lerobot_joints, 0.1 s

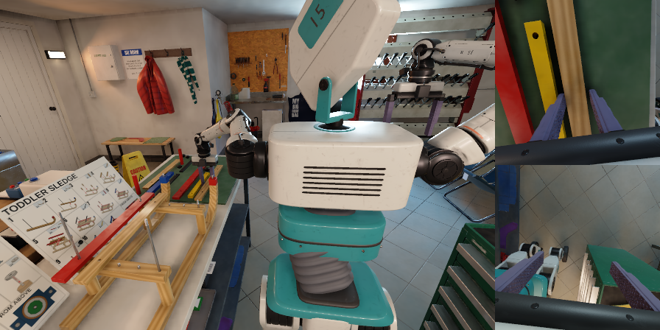R joints -2 131 33 110 -41 97 -143, 320 -300 366, 0 0 -100, 0 -100 0, 128. L joints 100 10 127 58 -121 -65 -58, 512 532 22, 0 0 -100, -1 -100 0, 46. Torso joints 388. Base. Camera -530 129 602, 90 15 -40, 15 -99 -4
{"right_j1.pos": -2.3, "right_j2.pos": 131.0, "right_j3.pos": 32.8, "right_j4.pos": 110.5, "right_j5.pos": -41.3, "right_j6.pos": 96.9, "right_j7.pos": -143.0, "right_grip.pos": 100, "left_j1.pos": 99.5, "left_j2.pos": 9.9, "left_j3.pos": 126.8, "left_j4.pos": 57.9, "left_j5.pos": -120.9, "left_j6.pos": -64.6, "left_j7.pos": -58.2, "left_grip.pos": 36, "t1.pos": 388.4, "forward.pos": 0.0, "left.pos": 0.0, "turn_left.pos": 0.0}

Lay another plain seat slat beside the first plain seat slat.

{"right_j1.pos": -2.3, "right_j2.pos": 131.0, "right_j3.pos": 32.8, "right_j4.pos": 110.5, "right_j5.pos": -41.3, "right_j6.pos": 96.9, "right_j7.pos": -143.0, "right_grip.pos": 100, "left_j1.pos": 99.5, "left_j2.pos": 9.9, "left_j3.pos": 126.7, "left_j4.pos": 57.9, "left_j5.pos": -120.8, "left_j6.pos": -64.6, "left_j7.pos": -57.9, "left_grip.pos": 5, "t1.pos": 388.4, "forward.pos": 0.0, "left.pos": 0.0, "turn_left.pos": 0.0}
